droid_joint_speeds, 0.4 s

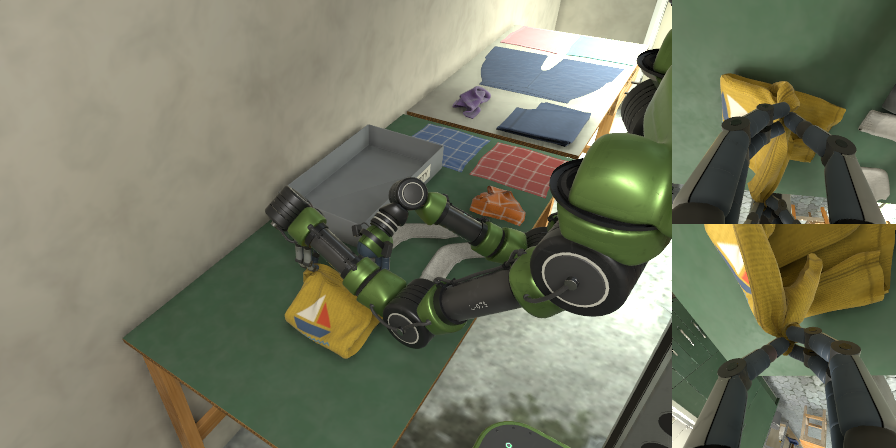R joints -24 15 104 45 -79 140, 514 102 138, 0 34 -94, -27 -91 -32, 0, tips 0 -3 144, 12 11 145, -12 10 146. L joints -4 35 77 41 -98 113, 674 101 131, 2 -2 -100, 13 -99 2, 0, tips 0 8 145, 12 -2 147, -12 -4 146. Torso joints 601. Base. Camera 38 804 1004, 49 -61 -62, -80 -59 -4

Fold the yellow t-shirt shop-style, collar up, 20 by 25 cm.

[0.20, -0.14, -0.02, 0.37, 0.10, -0.23, 1.00, 0.000, 0.000, 0.000, 0.000, 0.000, 0.000, 0.000, 0.000, 0.000, -0.25, 0.04, -0.09, -0.50, 0.03, 0.09, 1.00, 0.000, 0.000, 0.000, 0.000, 0.000, 0.000, 0.000, 0.000, 0.000, 0.000, 0.000, 0.000, 0.000]
